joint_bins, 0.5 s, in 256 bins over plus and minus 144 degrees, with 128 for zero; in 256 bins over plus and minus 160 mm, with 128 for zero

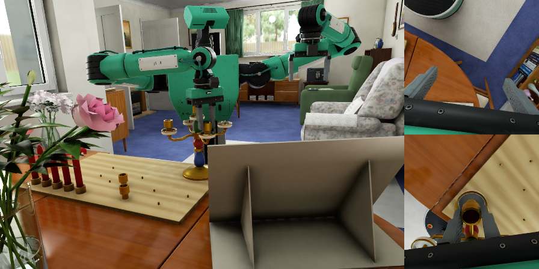R joints 100 12 -89 93 100 -92 -134, 542 48 219, 0 1 -100, 56 -83 -1, 29. L joints 11 108 18 126 122 -101 41, 352 407 344, 0 0 -100, 0 100 0, 110. Torso joints 475. Base. Camera 1427 133 427, -96 -11 -26, -10 99 -5

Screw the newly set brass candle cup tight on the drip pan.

129 128 127 128 128 129 147 40 128 128 128 128 128 128 128 255 129 128 128 128
